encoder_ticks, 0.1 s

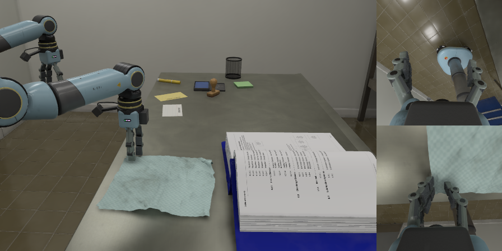R joints 11 7 81 7 -93 53, 431 -290 13, -1 0 -100, -81 -59 1, 22. L joints 23 0 79 0 -102 0, 500 241 93, 0 0 -100, 0 -100 0, 104. Torso joints 687. Camera -109 -965 478, 69 60 -40, 65 -76 0
2174,2124,2969,2124,995,2652,22,2313,2048,2942,2047,889,2048,104,687

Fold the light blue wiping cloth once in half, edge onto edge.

2175,2122,2957,2123,1006,2651,22,2314,2047,2940,2047,890,2048,104,687
